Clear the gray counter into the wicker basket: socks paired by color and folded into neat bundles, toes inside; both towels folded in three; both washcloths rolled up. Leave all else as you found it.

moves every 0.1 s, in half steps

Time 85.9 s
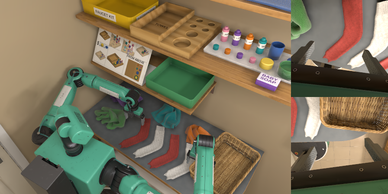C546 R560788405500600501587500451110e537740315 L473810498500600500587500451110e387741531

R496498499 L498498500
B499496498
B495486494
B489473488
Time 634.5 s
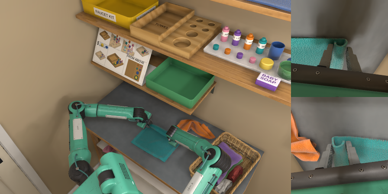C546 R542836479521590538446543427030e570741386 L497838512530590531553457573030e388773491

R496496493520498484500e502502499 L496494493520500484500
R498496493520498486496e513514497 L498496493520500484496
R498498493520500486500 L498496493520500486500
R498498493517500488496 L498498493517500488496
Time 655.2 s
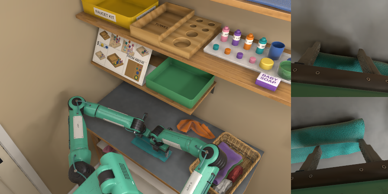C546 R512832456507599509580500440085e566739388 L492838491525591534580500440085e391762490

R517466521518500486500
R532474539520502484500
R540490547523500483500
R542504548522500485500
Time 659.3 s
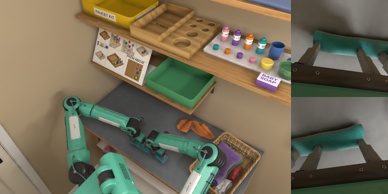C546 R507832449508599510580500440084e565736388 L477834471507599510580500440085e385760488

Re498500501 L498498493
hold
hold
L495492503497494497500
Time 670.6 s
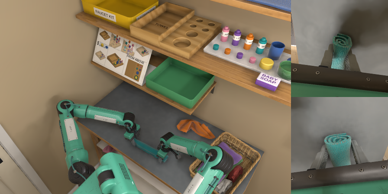C546 R515838449487599508444500417052e570734382 L473840476513599491556500583026e375765486

hold
hold
hold
R499498496500500500490
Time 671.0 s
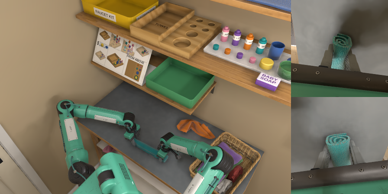C546 R515838449487599509444500417033e570734381 L473840476513599491556500583026e375765486

hold
hold
R500500498
R500500498500500500494
hold
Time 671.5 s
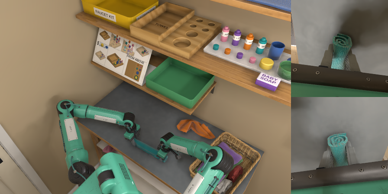C546 R515838449487599509444500417026e570734381 L473840476513599491556500583026e375765486

hold
hold
hold
hold
hold
hold
R500498498500500500496
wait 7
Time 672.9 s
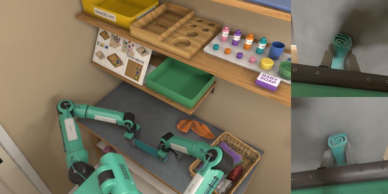C546 R515838449487599509444500417023e570734381 L473840476513599491556500583026e375765486

R503482495 L501482494
R506464491 L504464491
R507454489 L507454487
R507454489e503480480 L507454487500498500500e509478498
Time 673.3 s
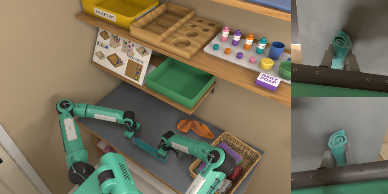C546 R516832448487599509444500417023e571731378 L474834475513599491556500583026e375763485

R508456492500498500500 L505456489e509476496
R506460493 L505460489
R503474495 L504474493
L501490496
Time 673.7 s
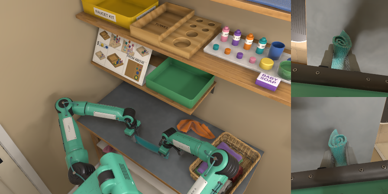C546 R517824447487599509445500417023e572728374 L475826474513599491555500583026e375759484

hold
hold
hold
R501498496
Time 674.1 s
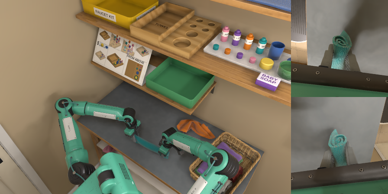C546 R517824447487599509445500417023e572728374 L475826474513599491555500583026e375759484

hold
hold
hold
hold
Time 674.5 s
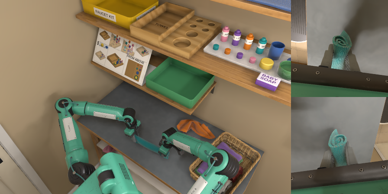C546 R517824447487599509445500417023e572728374 L475826474513599491555500583026e375759484

hold
hold
hold
hold
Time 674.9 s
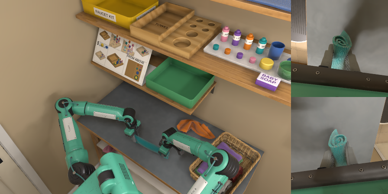C546 R517824447487599509445500417023e572728374 L475826474513599491555500583026e375759484

hold
R511488490500498500500 L507486487500496500500
R520476484500494500500 L514476477500494500500
R528466478500492500500 L521466466500492500500
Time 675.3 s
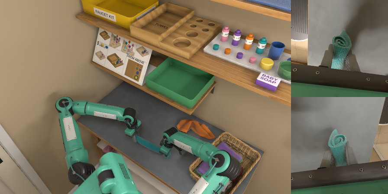C546 R520822445487599508446500416023e574727371 L476824471514599491553500585026e377757485

R533464475500490500500 L524462461500490500500
R539460475500488500500 L527460457500488500500
R546456474500486500500 L533456452500486500500
R550456473500486500500e531500452 L538456448500486502500e552456499
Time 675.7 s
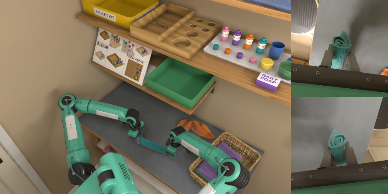C546 R527815441487599507453500412023e580727361 L482816464514599492547500588026e384751485

R554460472500486500500e529502451 L544458447500486500500e559452496
R556468473500484500500e530508456 L548466450500484500500
R555474477500482500500e529514460 L549474452500484500500
R557478479500480500500e527518466 L555480454500480500500
